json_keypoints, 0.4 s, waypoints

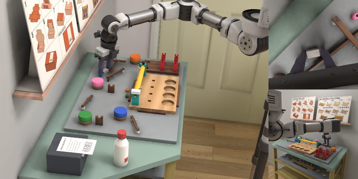R 853 53 29, 13 -5 -99, -34 -94 0, 41. Base. Camera 226 1707 953, 24 -83 -50, -95 -31 4
{"arm": {"points": [837.2, 58.8, 147.7, 863.7, 82.1, 28.9, 842.6, 24.3, 28.9]}, "base": [0.0, 0.0, 0.000]}

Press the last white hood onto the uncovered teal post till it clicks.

{"arm": {"points": [837.2, 58.6, 147.2, 856.9, 63.1, 28.5, 849.6, 42.9, 28.4]}}
